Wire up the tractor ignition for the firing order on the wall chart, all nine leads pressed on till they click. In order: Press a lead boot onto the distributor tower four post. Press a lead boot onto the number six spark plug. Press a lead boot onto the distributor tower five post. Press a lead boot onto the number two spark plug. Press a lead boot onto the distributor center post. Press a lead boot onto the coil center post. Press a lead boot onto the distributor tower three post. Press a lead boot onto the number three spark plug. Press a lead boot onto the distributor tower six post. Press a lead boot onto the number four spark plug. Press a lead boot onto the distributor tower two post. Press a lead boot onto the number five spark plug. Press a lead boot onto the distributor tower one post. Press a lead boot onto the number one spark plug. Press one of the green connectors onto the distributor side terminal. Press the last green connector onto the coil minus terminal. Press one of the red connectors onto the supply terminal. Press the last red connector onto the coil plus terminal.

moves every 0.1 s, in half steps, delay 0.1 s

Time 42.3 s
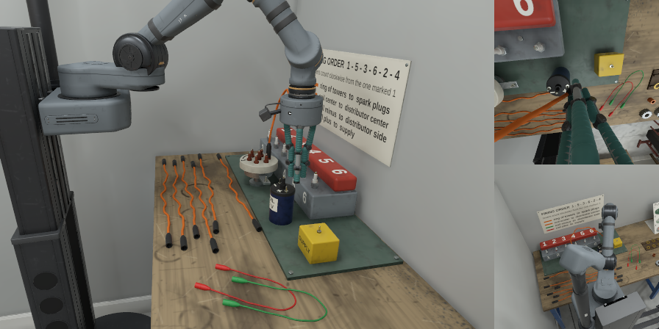C522 R536586452504600504579500438020e490473458

R529482537540500495500
R531478542540500495500
R536476548540500497500
R546478559536500496500
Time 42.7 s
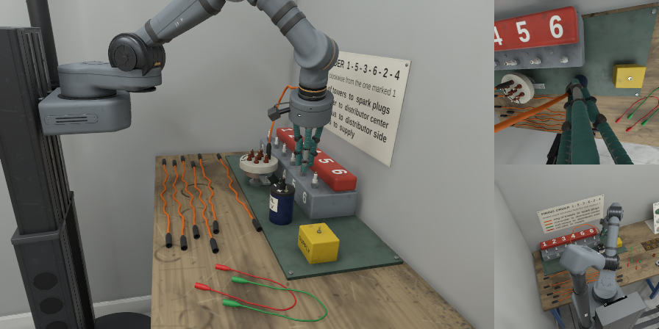C522 R542582460505595532579515441020e491476450

R552486564532500496500
R545510555522502497500
R533532536514502498500
R516536518
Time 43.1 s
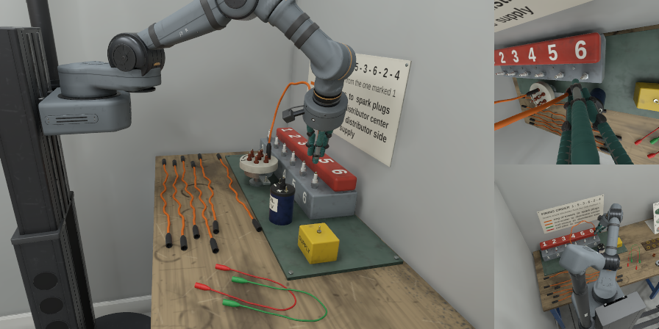C522 R551581472506587549579526444020e497486447

R505530505
R500516500
hold
R500500500500500500500
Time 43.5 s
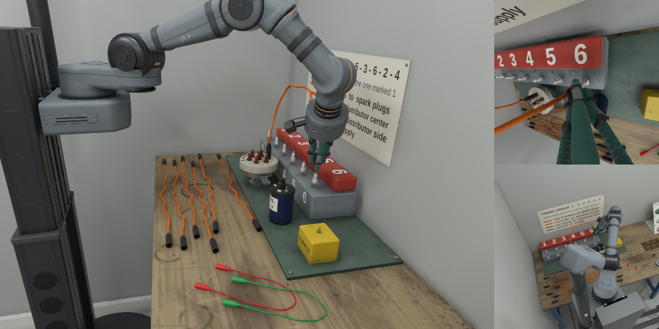C522 R553586473507586551579526444020e499491447

hold
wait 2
R497506494
R497514490
R497520492
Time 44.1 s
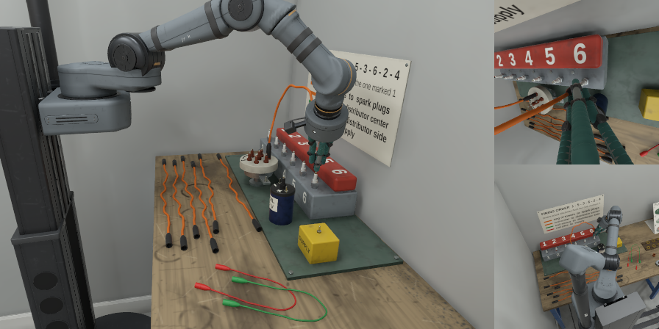C522 R552587473507586551579526445020e499491447

R500520498
R500516502
R502508504
R502504502
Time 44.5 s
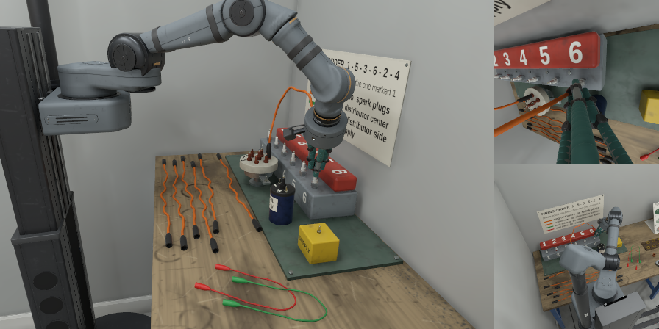C522 R552591472507586551579526445020e500494446

R500504498
R498506498
R498506500
R500504500
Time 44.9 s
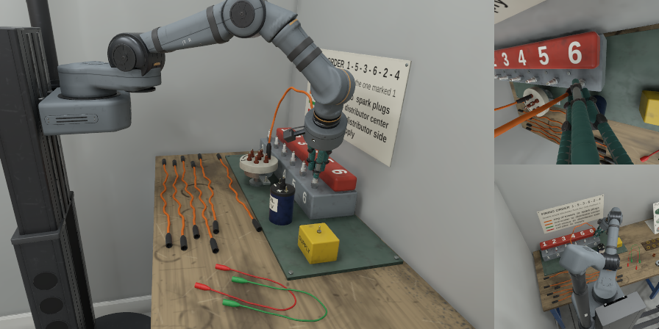C522 R552592472507586551579526445020e500495446

hold
hold
R500512500
R498518502
R499522504
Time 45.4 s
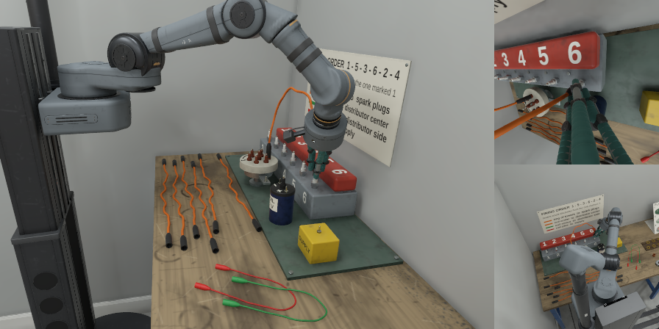C522 R552592472507586551579526445020e501495446

R499526506
R499530504
R499534504
R500534504
